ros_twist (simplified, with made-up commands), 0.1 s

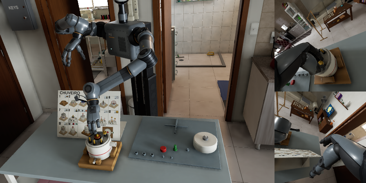R 505 24 1291, 0 0 -100, 100 0 0, 96, tips 17 -13 122, 29 106 123, 6 107 125, -18 107 121. L 659 312 1000, 1 -1 -100, -64 -77 1, 17, tips 18 -31 123, 25 -62 124, 6 -66 125, -13 -41 58. Camera 1138 1142 1717, -63 -61 -48, -66 74 -8

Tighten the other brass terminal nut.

right_twist: {linear: {x: 0.000, y: 0.000, z: 0.000}, angular: {x: 0.00, y: 0.00, z: 0.00}}
right_gripper: {position: 0.096}
right_thumb: {thumb_x: 0.000, thumb_y: 0.000, thumb_z: 0.000}
right_index: {index_x: 0.000, index_y: 0.000, index_z: 0.000}
right_middle: {middle_x: 0.000, middle_y: 0.000, middle_z: 0.000}
right_ring: {ring_x: 0.000, ring_y: 0.000, ring_z: 0.000}
left_twist: {linear: {x: 0.011, y: 0.005, z: 0.003}, angular: {x: 0.01, y: -0.04, z: 2.05}}
left_gripper: {position: 0.018}
left_thumb: {thumb_x: -0.010, thumb_y: 0.001, thumb_z: 0.000}
left_index: {index_x: 0.000, index_y: 0.000, index_z: 0.000}
left_middle: {middle_x: 0.000, middle_y: 0.000, middle_z: 0.000}
left_ring: {ring_x: 0.000, ring_y: 0.000, ring_z: 0.020}
